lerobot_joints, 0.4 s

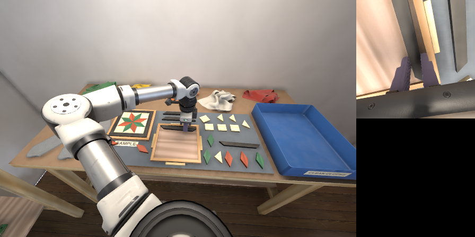R joints -54 104 95 112 79 81 38, 700 -10 41, 0 1 -100, 100 -7 0, 19. Torso joints 553. Base. Camera 251 4 547, 71 3 -71, 5 -100 0
{"j1.pos": -54.4, "j2.pos": 103.8, "j3.pos": 94.7, "j4.pos": 112.0, "j5.pos": 79.1, "j6.pos": 81.0, "j7.pos": 37.8, "grip.pos": 17, "t1.pos": 552.6, "forward.pos": 0.0, "left.pos": 0.0, "turn_left.pos": 0.0}

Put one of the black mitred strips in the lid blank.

{"j1.pos": -53.1, "j2.pos": 103.7, "j3.pos": 95.2, "j4.pos": 109.8, "j5.pos": 79.0, "j6.pos": 81.0, "j7.pos": 35.6, "grip.pos": 22, "t1.pos": 552.6, "forward.pos": 0.0, "left.pos": -0.2, "turn_left.pos": 0.0}
